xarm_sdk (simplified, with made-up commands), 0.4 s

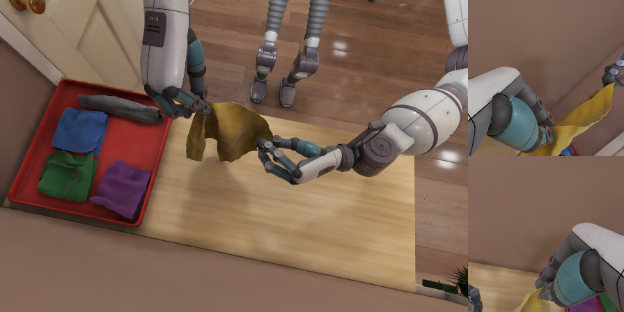R 775 -254 363, 8 30 -95, 96 -27 0, 0, tips 18 52 153, 30 61 154, 4 61 155. L 767 -114 203, -40 -91 -13, -90 42 -12, 0, tips 20 -52 153, 30 -64 155, 6 -62 154. Base. Camera 980 -177 765, -29 -1 -96, -14 99 3
right.set_servo_cartesian([775.0, -253.7, 362.8, -179.8, -18.2, 74.5])
right.set_gripper_position(0)
right.move_thumb(17.5, 52.5, 153.1)
right.move_index(30.3, 60.8, 154.4)
right.move_middle(4.0, 61.1, 154.8)
left.set_servo_cartesian([767.3, -114.1, 203.2, -136.2, -79.9, -158.2])
left.set_gripper_position(0)
left.move_thumb(20.0, -51.6, 153.1)
left.move_index(30.2, -63.8, 155.3)
left.move_middle(5.8, -62.1, 154.5)
base.move(0.0, 0.0, 0.0)

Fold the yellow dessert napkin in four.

right.set_servo_cartesian([774.7, -256.6, 358.0, -179.8, -17.5, 78.4])
right.move_thumb(26.3, 88.5, 135.9)
right.move_index(28.1, 37.0, 142.9)
right.move_middle(6.9, 48.8, 147.9)
left.set_servo_cartesian([770.3, -104.7, 214.6, -154.8, -78.2, -141.6])
left.move_thumb(26.1, -86.9, 136.1)
left.move_index(28.1, -36.7, 142.5)
left.move_middle(6.8, -51.2, 148.4)
